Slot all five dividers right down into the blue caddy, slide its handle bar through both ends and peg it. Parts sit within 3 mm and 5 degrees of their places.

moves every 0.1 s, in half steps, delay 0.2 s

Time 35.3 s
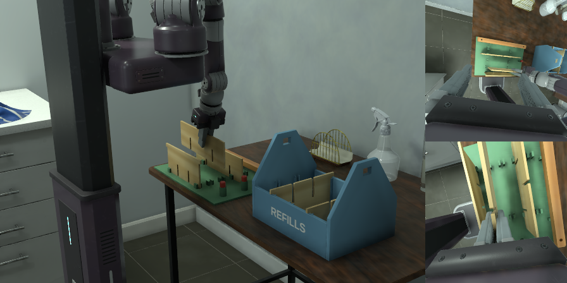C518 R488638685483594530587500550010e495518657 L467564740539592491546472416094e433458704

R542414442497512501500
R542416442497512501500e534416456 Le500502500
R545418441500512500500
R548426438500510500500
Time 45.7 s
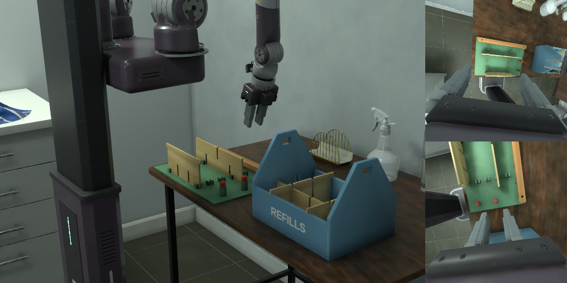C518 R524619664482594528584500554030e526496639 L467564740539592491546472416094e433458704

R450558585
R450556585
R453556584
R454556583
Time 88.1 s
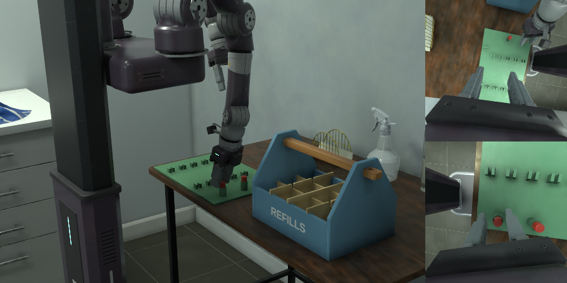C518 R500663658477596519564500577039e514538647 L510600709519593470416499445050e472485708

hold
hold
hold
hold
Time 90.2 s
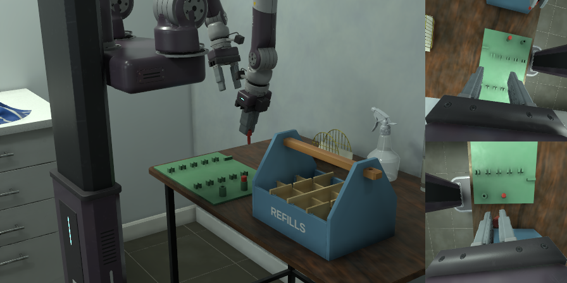C518 R522618654481596522575499566016e527496637 L510600709519593470416499445050e472485708

R575450467498514499500
R570472454498514499500
R550492454500512500500
R528502464500508500500
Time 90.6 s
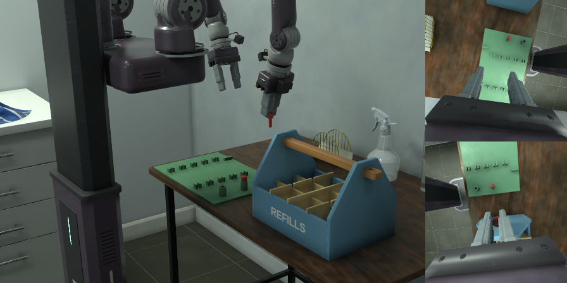C518 R538606648483596524581500558016e535483629 L510600709519593470416499445050e472485708

R512504481
hold
hold
R498498499
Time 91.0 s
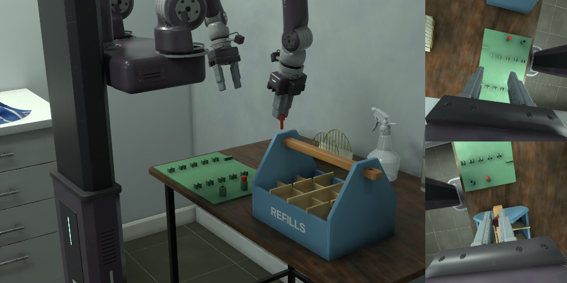C518 R544606642484595525584500554016e540483622 L510600709519593470416499445050e472485708

R498500499
R498506499
R497514501
R499516502
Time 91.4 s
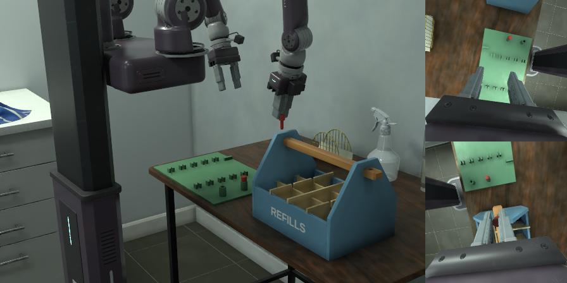C518 R544606642484595525584500554016e540483622 L510600709519593470416499445050e472485708

R497514501
R498508499
hold
hold
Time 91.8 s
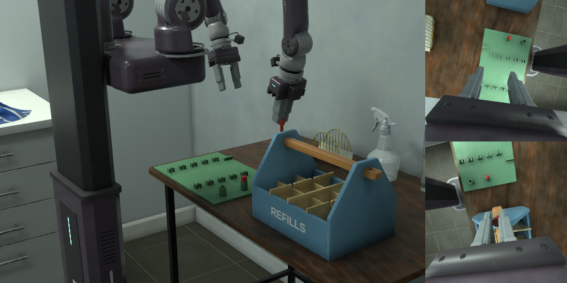C518 R544610643484595525584500555016e541486622 L510600709519593470416499445050e472485708

R496498498
hold
R498502499
R500506500
R498508499
R498508499
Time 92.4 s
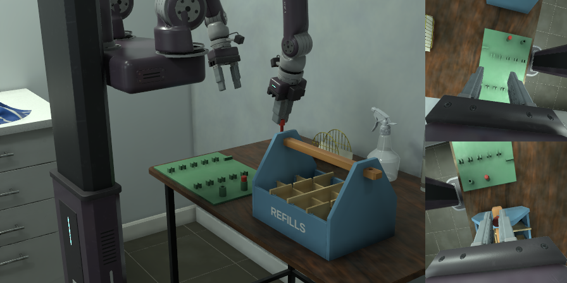C518 R544610642484596525584500554016e541487622 L510600709519593470416499445050e472485708

R498508499
R497508501
R497510501
R496510500
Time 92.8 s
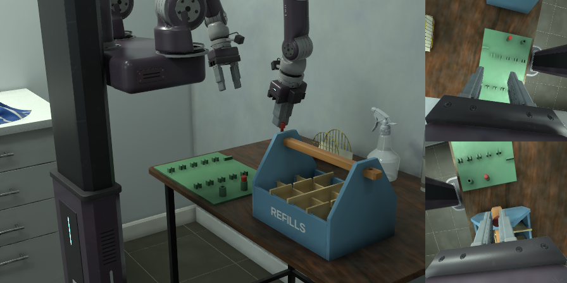C518 R544612642484595525584500555016e542489623 L510600709519593470416499445050e472485708

R496508498
R498508499
R498508499
R498508499
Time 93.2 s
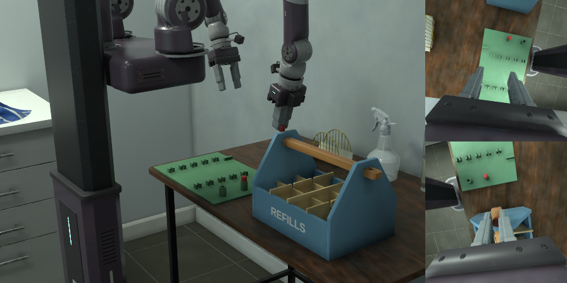C518 R544614643484596525584500555016e542491623 L510600709519593470416499445050e472485708

R498508499
R498510499
R498508499
R498506499
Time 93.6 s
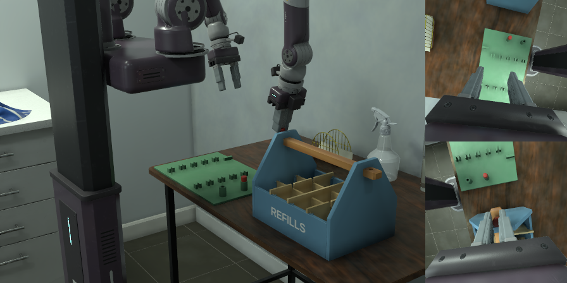C518 R544617643484595525584500555016e543493623 L510600709519593470416499445050e472485708

R498504499
hold
hold
hold
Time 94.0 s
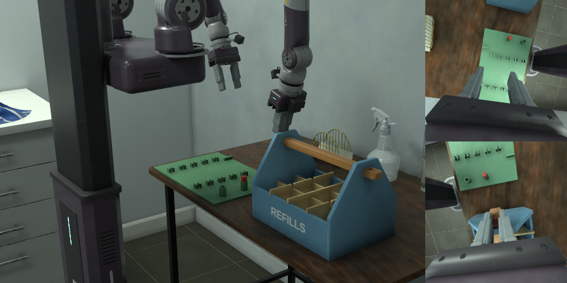C518 R544618643484595525584500555016e543495624 L510600709519593470416499445050e472485708

R496498498500500500522
hold
hold
hold
R497492503
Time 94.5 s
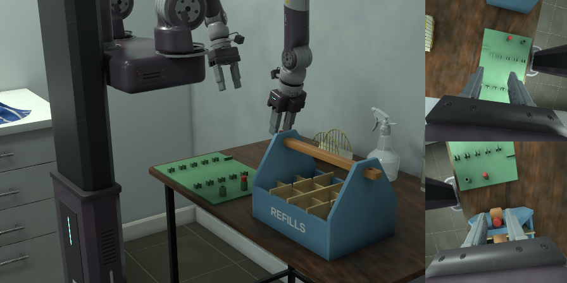C518 R544618643484595525584500554038e543495623 L510600709519593470416499445050e472485708

R494478504
R478474517498500499500
R453482534496500498500
R434502548497500497500e457498560
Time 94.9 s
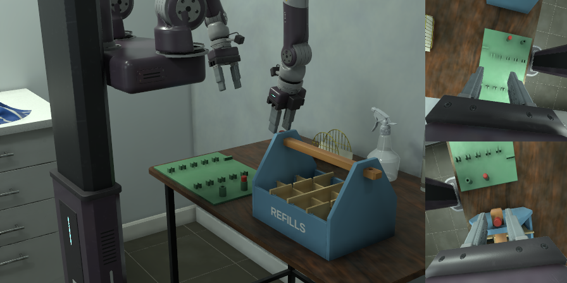C518 R543616643484596525584500554038e543493624 L510600709519593470416499445050e472485708

R425524553497500497500
R430548551494500498500
R442568545494500498500
R457584534497500497500
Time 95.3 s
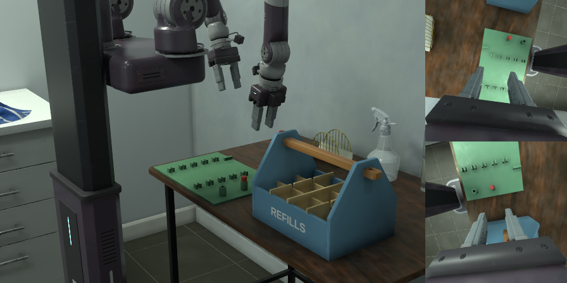C518 R530618654486597522584500554038e534492634 L510600709519593470416499445050e472485708

R474592526497500497500
R483596519497500497500
R487596516497500497500
R490580513498500495500
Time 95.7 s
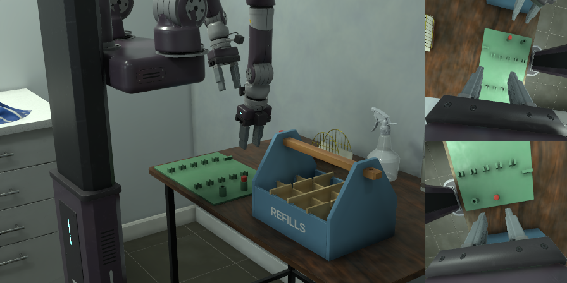C518 R522636661487598518584501554038e526508645 L510600709519593470416499445050e472485708

R494556508
R496530505
hold
R500502500500500500500
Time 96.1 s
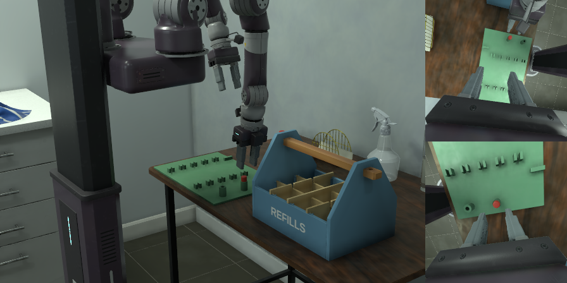C518 R520652663489598516584500554038e523525649 L510600709519593470416499445050e472485708

hold
hold
R499498497
hold
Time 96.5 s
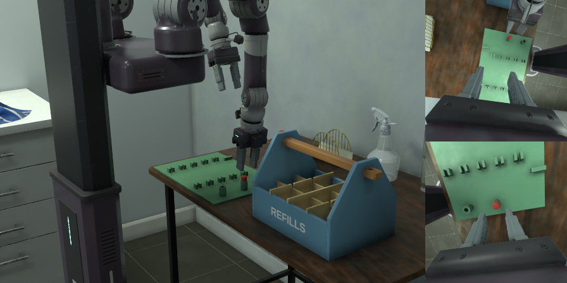C518 R521652664489598516584500554038e523527650 L510600709519593470416499445050e472485708

R499500497
R497512501
R495526502
R492540503
R493546506
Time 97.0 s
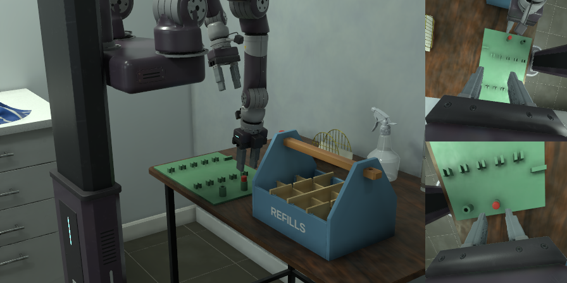C518 R520653664489598516584500554038e523528650 L510600709519593470416499445050e472485708

R496536505
R497522501
R498508499
R498502499
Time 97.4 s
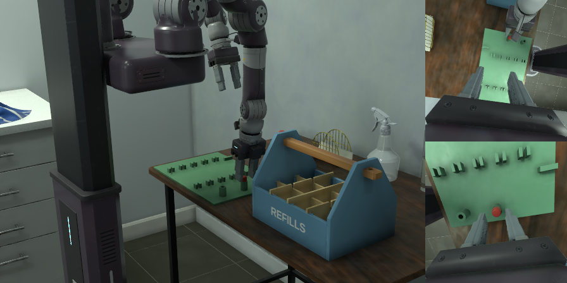C518 R519662665489598516584501555038e522536651 L510600709519593470416499445050e472485708

hold
R498498499501500498462
hold
R498498499500500500500
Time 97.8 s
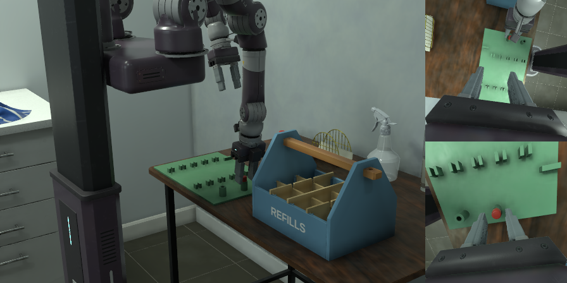C518 R519664665489598516584500554038e521538650 L510600709519593470416499445050e472485708

hold
hold
hold
R499488497
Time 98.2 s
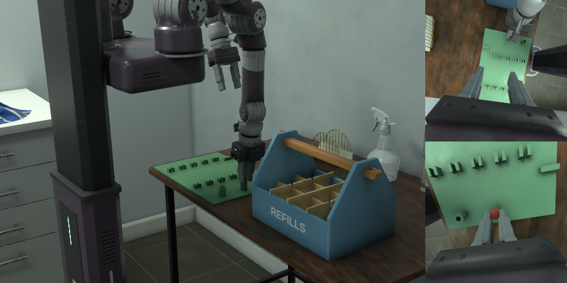C518 R519663665490598516584500555016e521538650 L510600709519593470416499445050e472485708

R499476497
R499466497
R498462499
R498450499
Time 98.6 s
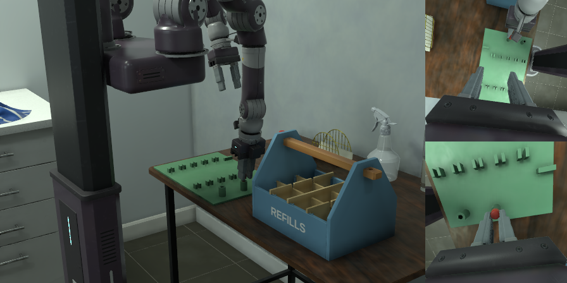C518 R519660665490598516584500554016e521535650 L510600709519593470416499445050e472485708

R501434498
R508414491
R515400485
R525396476
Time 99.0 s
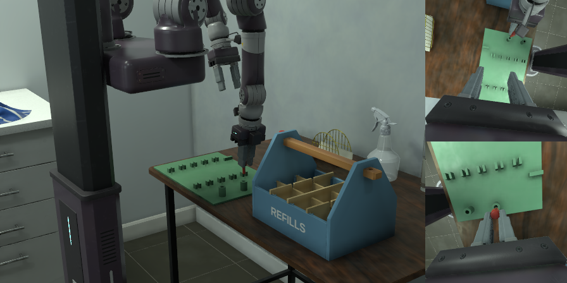C518 R520648665490598516584499554016e521525650 L510600709519593469416499445050e472485708

R534400471
R540402467
R541404465
R544408458
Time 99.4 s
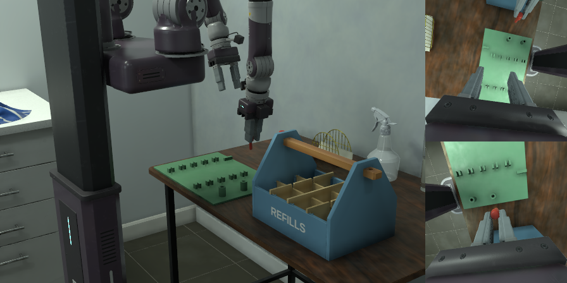C518 R526627661490598517584499554016e525504645 L510600709519593469416499445050e472485708

R547416451
R551428437
R555440428
R559458417
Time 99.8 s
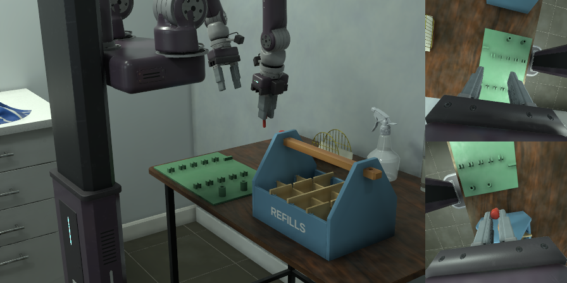C518 R536608652490598517584499555016e532485636 L510600709519593469416499445050e472485708

R560474410
R560486406
R558494405
R558498405
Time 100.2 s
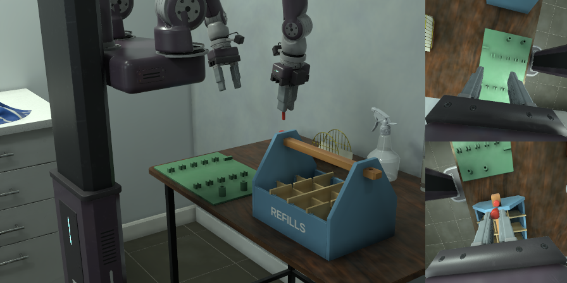C518 R549600635490598517584500555016e538476621 L510600709519593470416499445050e472485708

R558500405
R559500403
R559498403
R561498404
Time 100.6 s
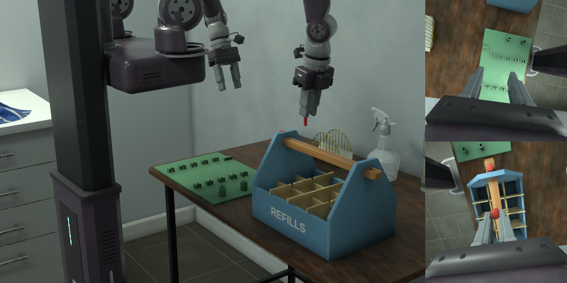C518 R561599615489598517584500555016e543477605 L510600709519593470416499445050e472485708

R561498404
R559498403
R559498403
R561498404500500500500
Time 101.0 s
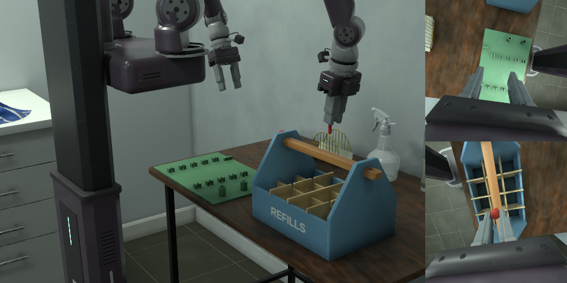C518 R574599595490598516584500554016e546481591 L510600709519593470416499445050e472485708

R560502406
R553518412
R546534424
R529540452
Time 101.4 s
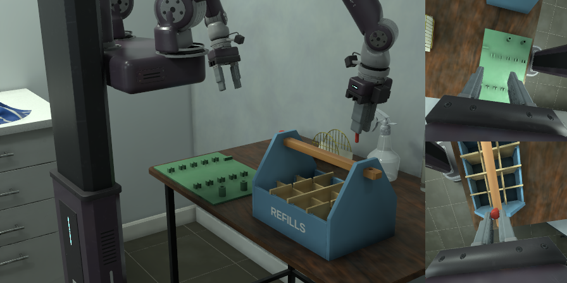C518 R587599576489598517584500554016e549489579 L510600709519593470416499445050e472485708

R512536477
R501522494
hold
hold
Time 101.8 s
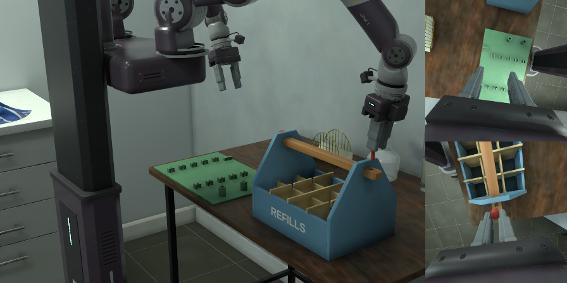C518 R593607567489598517584500554016e552501573 L510600709519593470416499445050e472485708

hold
R496504505
R494510508
R492514508
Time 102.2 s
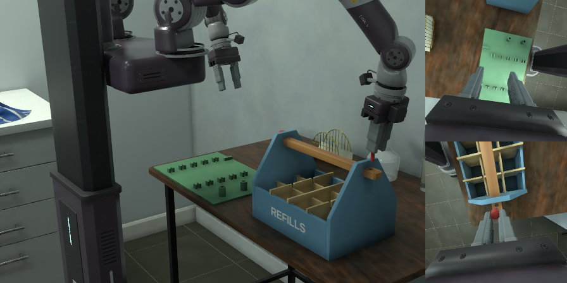C518 R592607567489598516584500554016e552501573 L510600709519593470416499445050e472485708

R494514504
hold
hold
hold
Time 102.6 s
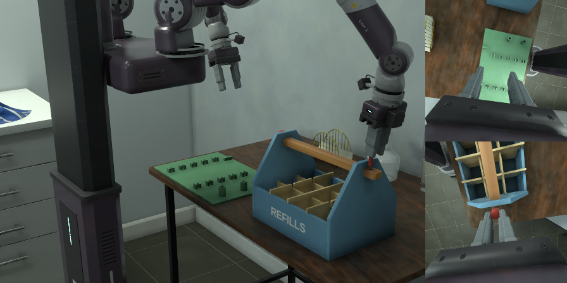C518 R592611568489598516584500554016e553503573 L510600709519593470416499445050e472485708

R497498501
hold
R497498503
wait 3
R497500501
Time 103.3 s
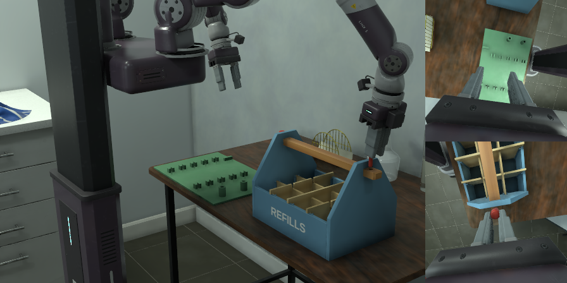C518 R592611568489598516584500554016e553503573 L510600709519593470416499445050e472485708

R497504501
R499506502
R499506502
R497506501
R498508499
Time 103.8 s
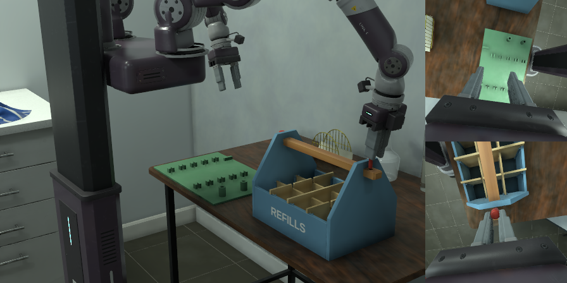C518 R592612569489598516584500554016e553504573 L510600709519593470416499445050e472485708

R496510498
R496514500
R497512501
R497508501
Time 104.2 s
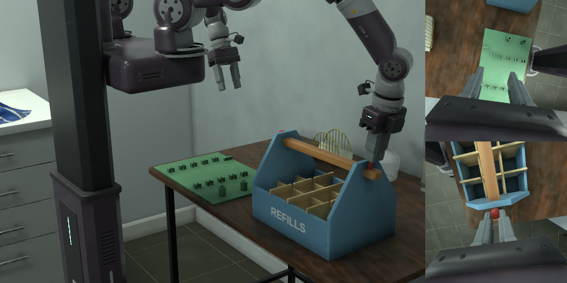C518 R592614568489598516584500554016e554506573 L510600709519593470416499445050e472485708

R497506501
R498506499
R498506499
R497508501
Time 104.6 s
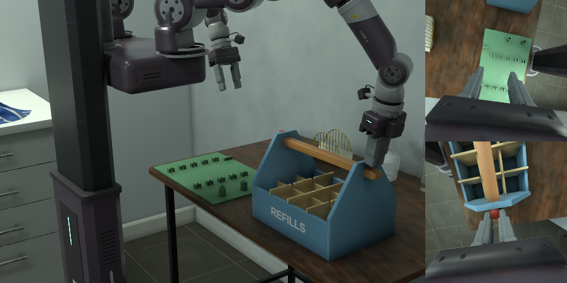C518 R592617568489598516584500554016e554508573 L510600709519593470416499445050e472485708

R496508500
R496508500
R497504501
hold
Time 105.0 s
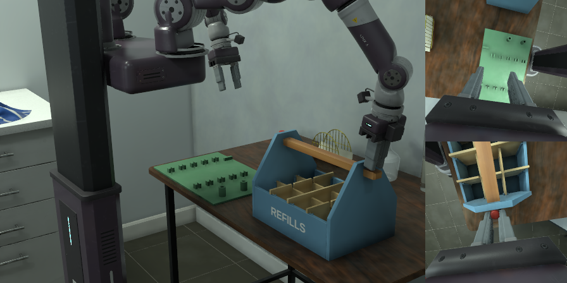C518 R592619568489598516584500554016e554510573 L510600709519593470416499445050e472485708

hold
hold
R498498499500500500522
hold
hold
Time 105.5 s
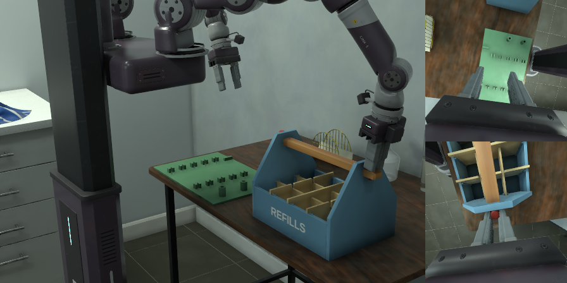C518 R592619568489598516584500554016e554511573 L510600709519593470416499445050e472485708

hold
R496490500
R496476500
R498456499499500497505
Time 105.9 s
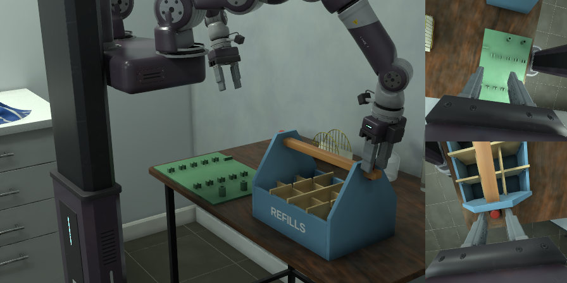C518 R592619568489598516584500554038e554511573 L510600709519593470416499445050e472485708

R500438496
R505422489500500500513
R509412484
R510420482501500503504
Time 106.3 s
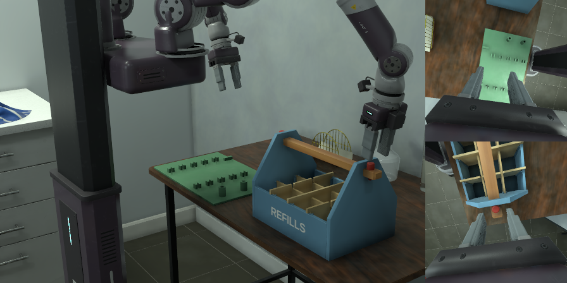C518 R593609568490598516584499554055e553504573 L510600709519593470416499445050e472485708

R506440485
R501464492
R499484497
hold
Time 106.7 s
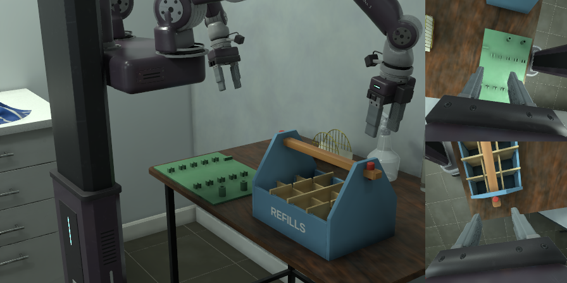C518 R595595564490598516584500554060e550495573 L510600709519593470416499445050e472485708

hold
hold
hold
hold
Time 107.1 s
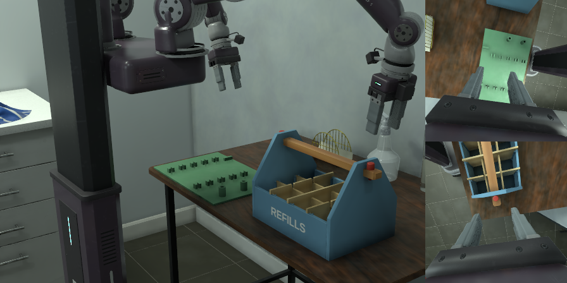C518 R595594564489598516584500554060e549495573 L510600709519593470416499445050e472485708

hold
hold
hold
hold
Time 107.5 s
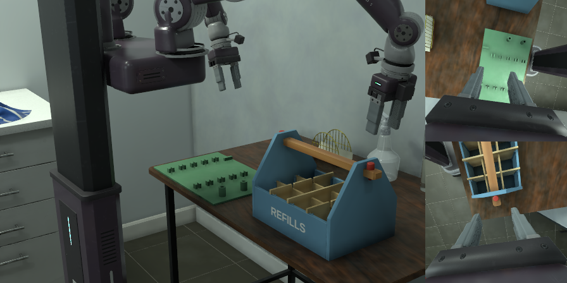C518 R595594564489598516584500554060e549495573 L510600709519593470416499445050e472485708

done
